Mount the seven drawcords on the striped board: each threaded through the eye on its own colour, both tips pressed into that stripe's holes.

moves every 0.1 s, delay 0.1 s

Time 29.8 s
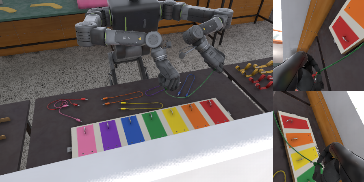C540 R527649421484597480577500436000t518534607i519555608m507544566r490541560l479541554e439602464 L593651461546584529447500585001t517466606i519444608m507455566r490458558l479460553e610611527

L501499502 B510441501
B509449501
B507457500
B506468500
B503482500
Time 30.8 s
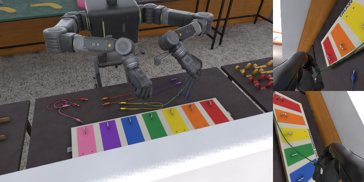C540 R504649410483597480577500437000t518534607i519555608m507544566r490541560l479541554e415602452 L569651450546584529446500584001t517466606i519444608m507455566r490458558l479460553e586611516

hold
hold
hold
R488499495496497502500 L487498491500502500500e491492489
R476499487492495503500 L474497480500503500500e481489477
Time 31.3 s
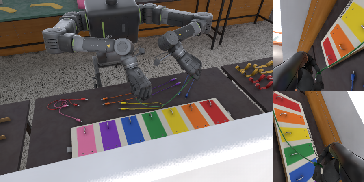C540 R503649409483597480578500437000t518534607i519555608m507544566r490541560l479541554e415602452 L569651450546584529447500585001t517466606i519444608m507455566r490458558l479460553e586611516

R463498480489493505500 L461496470500505500500e471489468
R458498478488491506500 L456497466500505500500
R457498477486490506500 L455496464499506500500
R458500478486490506500 L456497466500506500500
R458499478486491507500 L456497465500506500500t501497499i501504497m500501501r500500501
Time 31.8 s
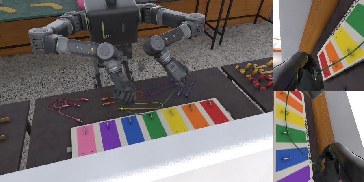C540 R485649398480588458586495449000t518534607i519555608m507544566r490541560l479541554e400602453 L549650433548584525454500589001t517466606i519444608m507455566r490458558l479460553e572607501

R458498478486491507500e466502508 L456497465499506500500e456498473
R459499478486490507500e467502510 L456497465499506500500t501496499i501505497e455497476
R459498478486490506500e467504511 L456496465499506500500t501495498m500499499r499500499l500499499
R459499478486491506500e468507512 L456498466499506500500i501505497m500499498r499499498l500499498
R458499477486491507500e470507513 L458502467499506500500t501494497i501506497m500500497
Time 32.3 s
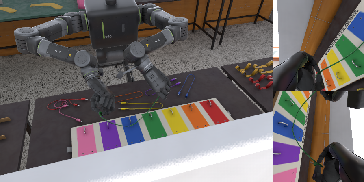C540 R462648383480571432594495467000t518534607i519555608m507544566r490541560l479541554e379605458 L525649413551584520464500593001t518466607i519444608m507456566r490458558l478459553e544607486

R459499478486490507500e473506513 L462516473499505500500t500493497m500500497r500499498
R462501479486490506500 L468531480499504500500l500500499
R475510483487492505500 L478545490499503500500m500499499
R491520489490494505500 L487550498
R508524498494496503500t499503499 L494546503
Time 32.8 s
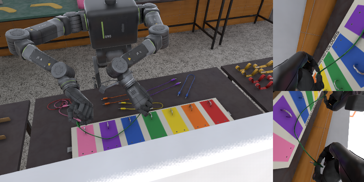C540 R447650373485553417598499481000t518534607i519555608m507544566r490541560l479541554e369608463 L511663403552584517469500595001t517466607i519444608m507455563r490457557l478459551e528613482

R516519503 L496536503t501495498i501505497r500500499
R513510504 L497519503t500497499i500503498m500500501r500500501
R505503503 Lm500501502l501500501
Lm500501503r500501502l501501502
L501499501t501497498r500501502
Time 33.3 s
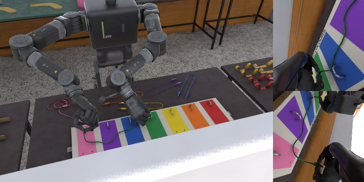C540 R451657373486550414599499484000t517534607i519555608m507544566r490541560l479541554e371615461 L509675404552584516470500595001t517466607i519444608m507456565r490458558l479459552e525622482

hold
hold
hold
L501499502
R502498502 L503499502
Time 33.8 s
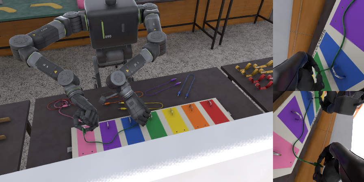C540 R451657373486550415599499484000t517534607i519555608m507544566r490541560l479541554e371615461 L509675404552584516470500595001t518466607i519444608m507456566r490458559l479460553e525622482

L503499502
hold
hold
hold
L499504511e506508501
L498509519e513515503
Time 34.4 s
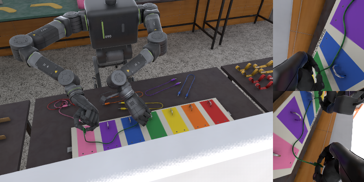C540 R451657373486550415599499484000t517534607i519555608m507544566r490541560l479541554e371615461 L509676404552584516470500595001t518466607i519444608m507456566r490458559l479460553e527623482

L502511521
L507507517501500501500t500496498i501504498m500500501
L513504512501500500500i501503498l500500501
L516502508
L516501505
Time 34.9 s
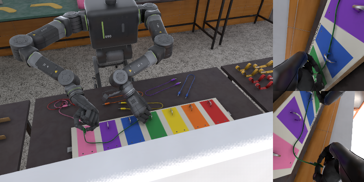C540 R451657373486550415599499484000t517534607i519555608m507544566r490541560l479541554e371615461 L511680412552584517470500595001t518466607i519444608m507456566r490458559l479460553e534627483

L514501504t499497499
L508502503
L504502502t500498499i500502499
L502502502t500499500i500501500
Lt500501500i500499500
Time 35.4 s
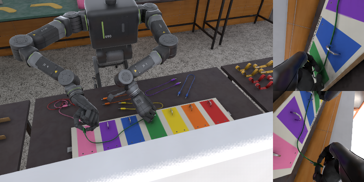C540 R451657373486550415599499484000t517534607i519555608m507544566r490541560l479541554e371615461 L516681413552584517470500595001t517466606i519444608m507456567r490458559l478460554e539628485

Lt500502500
Lt500503500i500498500
Lt500503501i500497501
Lt500506502i499491501m500500501r500500501l500500501
Lt500507502i499490501m500500504r500500502l500501502
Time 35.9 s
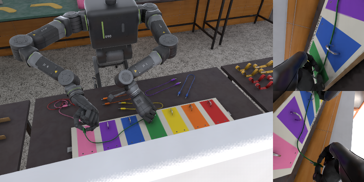C540 R451657373486550415599499484000t517534607i519555608m507544566r490541560l479541554e371616461 L516681413552584517470500595004t518468606i519443607m507456567r490458559l478460554e539628485

Li498489501m500500505r500499503l501502503
L502500501t500505500i498493501m500500505r500500503l501501503
L502498501i498495501m500500504
L501487501t500500499i499499501r500502504l500500503
R502498502 L500476501499500501500t500495499i500504499m499500500r500501502l500500501
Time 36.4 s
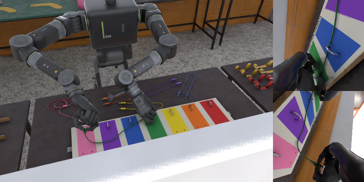C540 R451657373486550415599500484000t517534607i519555608m507544566r490541560l479541554e371616461 L516681413552584517470499595016t517475606i517431608m507456573r490458563l479461558e540627485

R507499504 L502474502498500507500t500493499i501507498m500500497r500500498l500499498
R513501506 L506482503497501512500t500499501i500502500m500500501r500500501l500500501
R518502507500500501500 L509490503496501516500t500501500m500500501
R519502508 L510494504495501518500t500502501i500498501r500500502l500500502e533502512
R519502508 L510497504495500519500t500501500i500499500m500500501r500500501
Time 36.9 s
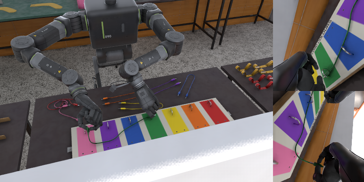C540 R455658375486550415599500484000t517534607i519555608m507544566r490541560l479541554e374617460 L518673413540591513471499596010t517471606i518435608m506456573r490459565l478461559e548625487

R518502508 L511497504494500519500t500501500i500499500
R518501508 L510498504494501519500t500501500l501500500
R516501507e512501495 L511498504495501519500t500501500i500499500
R510500505 L510499504495501519500
R504499502 L510500504495501518500
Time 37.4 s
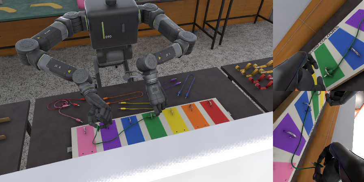C540 R464660378486550415599500484000t517534607i519555608m507544566r490541560l479541554e379619458 L521672415509600503472499596012t517472606i518434608m506456574r490459566l479461560e564629496

L508504504496501515500
L506506502497500511500
L503505501
L502502501499500502500
hold
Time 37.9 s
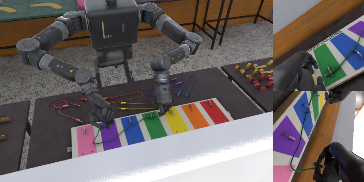C540 R465660379486550415599500484000t517534607i519555608m507544566r490541560l479541554e379618457 L524674415487599497473499596013t517473606i518433608m506456574r490459566l479461560e572635504

hold
hold
L496503500499501505500t500498500i500502500m500500499
L492507499497502511500m500500498r500500498l500500498
L491511499497502514500t500499500i500501500m499500500r500501500l499500500
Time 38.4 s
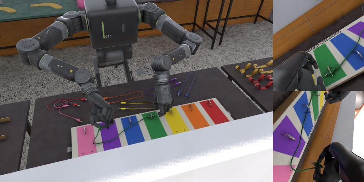C540 R465660379486550415599500484000t517534607i519555608m507544566r490541560l479541554e379618457 L523675415484599496474500596012t517472606i518434608m506456574r490459566l479461560e572635505

L492511499497502513500t500499500i500501500m500500499r500500499l500500499
L493512499497501509500t500501500m500500501r500500501l500500501
L494512499t500499500i500502500m500500499r500500499l501500499e499507502
L496508500i500501500m500500501r500500501l500500501
hold
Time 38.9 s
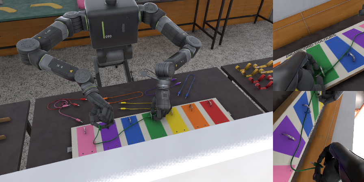C540 R465660379486550415599500484000t517534607i519555608m507544566r490541560l479541554e379618457 L519681414467594492476500597010t517471606i518436608m506457573r490460565l479461559e573642508

Ll500500501
Lt500498500i500503500
Lt500496500i500505500
Lt500496500
Lt500496500i500505500
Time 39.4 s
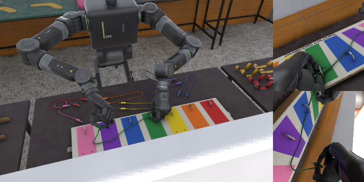C540 R465660379486550415599500484000t517534607i519555608m507544566r490541560l479541554e379618457 L518682414467594492476500597005t517468606i518439608m506457574r490460566l478461560e573642508

Li501505500
L500499501t500498500i501505500
Lt500498500i501505500
Lt500498500i500505500
Lt500497500
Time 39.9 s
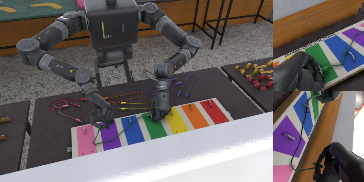C540 R465660379486550415599500484000t517534607i519555608m507544566r490541560l479541554e379618457 L518682414467594492476500597000t517463607i519447608m506457574r490460566l478461560e573642508

Lt500497500
Lt500496500
Lt500495500i500501499
Lt500499499i500502499
Lt500499499m500500499r500500498l501500499
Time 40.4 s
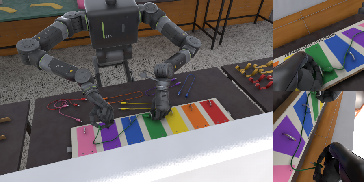C540 R465660379486550415599500484000t517534607i519555608m507544566r490541560l479541554e379618457 L518682414467594492476500597000t517459607i519448608m506457574r490460566l478461560e573642508

Lm500500498l501500498
Li501502498m500500497r500500497
Ll500499498
hold
L499499501i500502499m500500499
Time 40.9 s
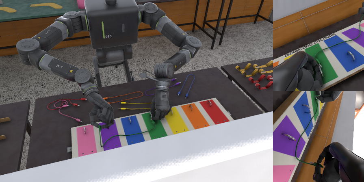C540 R465660379486550415599500484000t517534607i519555608m507544566r490541560l479541554e379618457 L518682414467594492476500597000t517460606i520449608m506457571r490460563l479460557e573642508

hold
hold
hold
hold
L502486501500500499500t501500499i500501499
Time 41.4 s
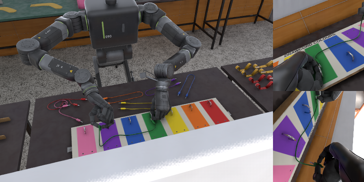C540 R465660379486550415599500484000t517534607i519555608m507544566r490541560l479541554e379618457 L518682414467594492476500597000t517460606i519449608m506456570r490460563l479460557e573642508

L504475501501500497500i500499500m500500502r500500501l500501501
L508475502502499492500t500506500i499492500r500500502l500501502
L510487503503498488500t500512501i498485500m500500503l500501503
L510495503503498487500t500512502r500500502l500500502
L508498502503499489500t500508501m500500502
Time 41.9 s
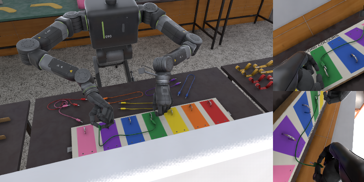C540 R465660379486550415599500484000t517534607i519555608m507544566r490541560l479541554e379618457 L522675415481598495474500597009t517470607i518436608m507457573r490460565l479461559e573636505

L505498502t500503499
Li500499500
hold
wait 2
L498495500500502496500
L495491499500506492500
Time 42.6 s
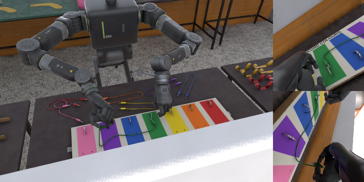C540 R465660379486550415599500484000t517534607i519555608m507544566r490541560l479541554e379618457 L524675415486599497474500597013t518473606i517433608m507457574r490460566l478461560e572635504

L492492498499509488500
L491496498499510486500
L490498498499511485500
L490498498499512485500
L490498498499512485500e489489490
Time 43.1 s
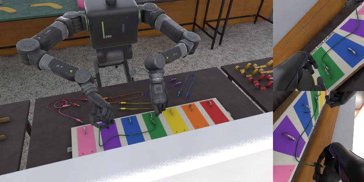C540 R465660379486550415599500484000t517534607i519555608m507544566r490541560l479541554e379618457 L521672414505600497488504599013t518473606i517433608m507457574r490460566l478461560e568631500

L490498498499512485500
L490498498499511485500
L491499498499511485500
L491499498499512485500
L491499498500512485500
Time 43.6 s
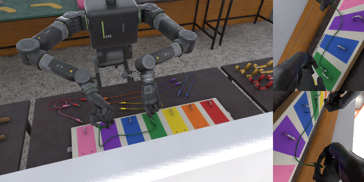C540 R465660379486550415599500484000t517534607i519555608m507544566r490541560l479541554e379618457 L517672412530595492510505599013t518473606i517433608m507457574r490460566l478461560e563627495

L490499498500511486500
L491501498499510486500
L493505499499509489500
L495510500499506492500
L498508501
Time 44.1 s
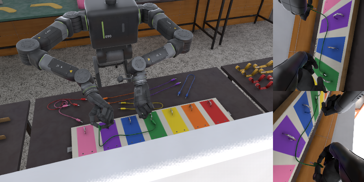C540 R465660379486550415599500484000t517534607i519555608m507544566r490541560l479541554e379618457 L513673410550585484529501596013t518473606i517433608m507457574r490460566l478461560e557625491

L499503501500501499500
hold
hold
hold
L502506501i500501499
L502513502499500501500t500497500i501503499m500500499r500500499l500500499
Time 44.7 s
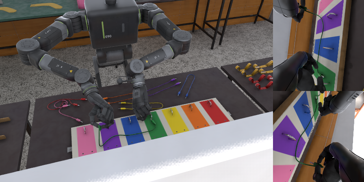C540 R465660379486550415599500484000t517534607i519555608m507544566r490541560l479541554e379618457 L512675410552584483532500595013t518473606i517433608m507457574r490460566l478461560e556626491

L503516502t500498500i500502500m499500500r500500501l501500500e502507502
L503512502t500499500i500501500r499500500
L502506501t500497499i500503499m500500499r500500499l500500499
Lt500501500i500501500m501500500r499500500l500500501
Lt500498500i500503500m500500499r500500499l500500499
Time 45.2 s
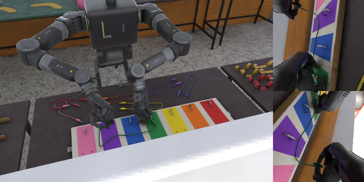C540 R465660379486550415599500484000t517534607i519555608m507544566r490541560l479541554e379618457 L513681410552584482532500595010t518471606i518435607m506457574r490460566l479461559e557628492

Lt500497499i500503499m500500497r500500497l501500498
Lt500495498i501505498
Lt500497501i500503501m500500502r500500502l500500501
Lt500498502i500503502r500500503
Lt500498502i500503502
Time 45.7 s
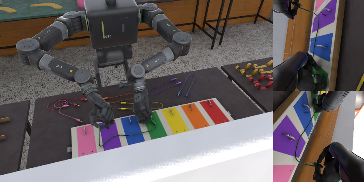C540 R465660379486550415599500484000t517534607i519555608m507544566r490541560l479541554e379618457 L513681410552584482532501595003t518466606i518440608m506457573r490460565l479461559e557628492

Lt500497500i501505500
Lt500497500i501505500
Lt500497500i501505500
Lt500497500i500505500
hold
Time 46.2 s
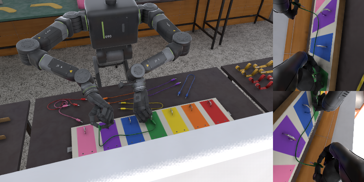C540 R465660379486550415599500484000t517534607i519555608m507544566r490541560l479541554e379618457 L513681410552584482532501595000t518463607i519447608m506457574r490460566l478461559e557628492

Lt500496500
Lt500496500
Lt500495500
Lt500498498i500503498
Lt501498498i501504498m500500497r500500497l501500498
hold
Lm500500497r500500497l501500497
Lt500497498m500500497r500500497
Ll500500498
Lt500500499i500499499m500500499r500499500l500500499
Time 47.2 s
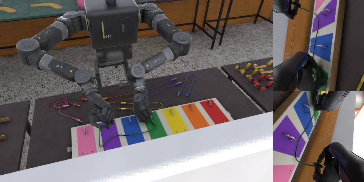C540 R465660379486550415599500484000t517534607i519555608m507544566r490541560l479541554e379618457 L513681410552584482532501595000t518460607i520449608m506457571r490460562l479461557e557628492

Lt500506500i499492500m500500502r500500502l500500502
Lt500509500i498487500l500500502
Lt500509501m500500502r500500502
Lm500500502r500500502l500500502
Lt500502500m500500502r500500502
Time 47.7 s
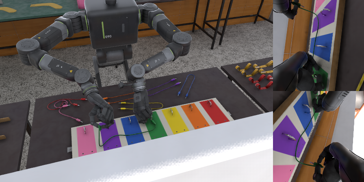C540 R465660379486550415599500484000t517534607i519555608m507544566r490541560l479541554e379618457 L513681410552584482532500595006t518468606i518438608m506457571r490460564l479461557e557628492

Lm500500502r500500502
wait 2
L501500501
hold
Lt500497500i500503500
Lt500495500i501505500
hold
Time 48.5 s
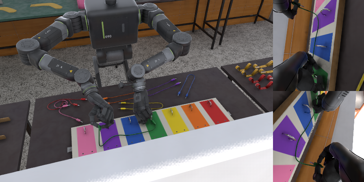C540 R465660379486550415599500484000t517534607i519555608m507544566r490541560l479541554e379618457 L513681410552584482532501595007t518469606i518437608m506457574r490460566l479461559e557629492

Li501505500
Rt501503498i501497498 Li501505500
Lt500499500i500505500
Lt500498500i500505500
Lt500497500i500504500
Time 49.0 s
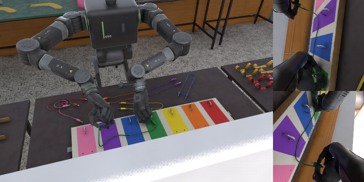C540 R465660379486550415599500484000t518534606i519555608m507544566r490541560l479541554e379618457 L513681410552584482532501595000t518464606i519445608m506457574r490460566l479461559e557629492

Lt500497500i501504500
Lt500497500
Lt500496500i500502500
Lt500496500
Lt500498500i499500500
Lt500498498i500503499
Lt501496497i501505497m500500497r500500497l500500498
Lt501494496i501507496l501500497
Li501506497m500500497r500500497
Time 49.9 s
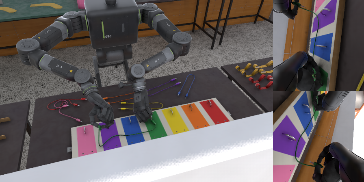C540 R465660379486550415599500484000t518534606i519555608m507544566r490541560l479541554e379618457 L513681410552584482532501595000t517460606i519449607m506457573r490460565l478461559e557629492

Lm500500497r500500497l501499497
Lm500500497r500500497
Lm500500497r500500497l500500498
Lm500500497r500500497l500500498
Lm500500497l500500498
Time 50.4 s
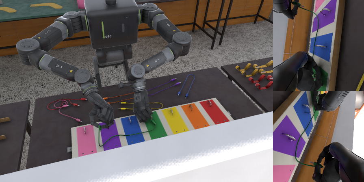C540 R465660379486550415599500484000t518534606i519555608m507544566r490541560l479541554e379618457 L513681410552584482532501595000t518460606i519449607m507457567r491460560l479460554e557629492

L500494501t501495498i501504498m500500499
L500485501t500498499i500500499m500500502r500500502l500500502
L501476500500503500500t500503500i499494500m499500507r500500504l500501504
R501498502 L504475499500507501500t500508501i498490501r500501504l500501503
L507481497501512501500t500505501i499494501r500500502
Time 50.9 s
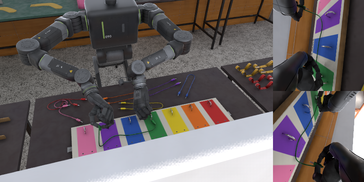C540 R465660379486550415599500484000t518534606i519555608m507544566r490541560l479541554e379618457 L513675410551584481534500594000t517461606i519446607m506457570r491460561l479461556e557626492

L509490496501516501500t500507501i499493501m500500502r500500502l500500502
L510497495501518501500t500504500m500500502
L510500495501519502500t500504500i499496500r500500502e516497510
L510501495501519502500t500503500i500497500r500500502l500500502e514496509
L510500495501519502500
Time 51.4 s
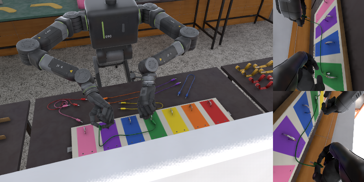C540 R465660379486550415599500484000t518534606i519555608m507544566r490541560l479541554e379618457 L518672406541585468562499578008t517470607i518437608m506457574r491461565l478461558e567623497

L510500495501518501500t500503500i500497500
L510499494501518501500r499499501
L508500495501516501500t500502500
L507500496501513501500
L504499498500509501500
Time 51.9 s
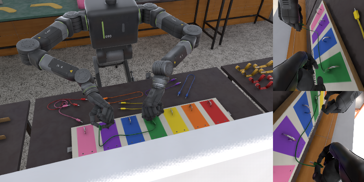C540 R465660379486550415599500484000t518534606i519555608m507544566r490541560l479541554e379618457 L521673403530587460580499559012t517473607i518434608m506457574r490460566l478461559e570622500

hold
hold
hold
L496509500500501500500t500498499i500502499
L493518498500503500500t500496498i500504498m500500498r500500498l501500499
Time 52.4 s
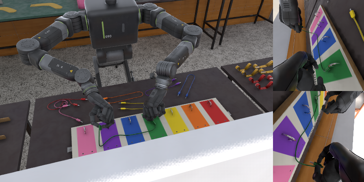C540 R465660379486550415599500484000t518534606i519555608m507544566r490541560l479541554e379618457 L522673402527587458584500554013t517473607i518434608m506457574r490460566l478461560e571623500

L494522498t500499499i500501499m500499500r501500500l501500500
L498517500t500498499i500502499m500500499r500500499l501500499
L500509501t501496499i501504499m500500497r500500497l500500498
Lt501495499i501505499l501500497
Lt500502501i500499501m500500502r500500501l500500501
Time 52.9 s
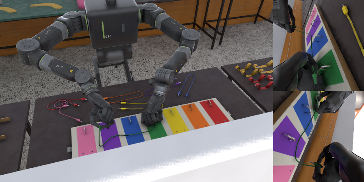C540 R465660379486550415599500484000t518534606i519555608m507544566r490541560l479541554e379618457 L520681401526587458585500552004t518467605i518439606m506457571r490460563l479461557e568628499

Lt499501502i499500502r500500503
Lt500499502i500503502
hold
Lt500495500i501505500
Lt500496500i501506500
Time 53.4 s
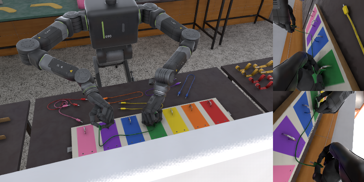C540 R465660379486550415599500484000t518534606i519555608m507544566r490541560l479541554e379618457 L520681401526587458585500552003t518467607i518441608m506457574r490460566l479461559e568628499

Rt499502499i500496498
Lt500501499i500501499
Lt500498497i500503497m500500498r500500498l500500499
Lt501495496i501505496m500500497r500500497l501500497
Lt501496498i501504498m500500497
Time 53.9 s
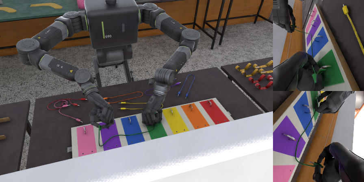C540 R465660379486550415599500484000t518534607i519555608m507544566r490541560l479541554e379618457 L520681401526587458585500552000t517465606i519444607m506457573r490460565l479461559e568628499

Lt500499499i500502499m500500497r500500497l501499497
L500499502i500501500m500500497r500500497l500500498
Lt500499500m500500497l500500498
Lm500500497r500499498l500499498
L500499501m500499498
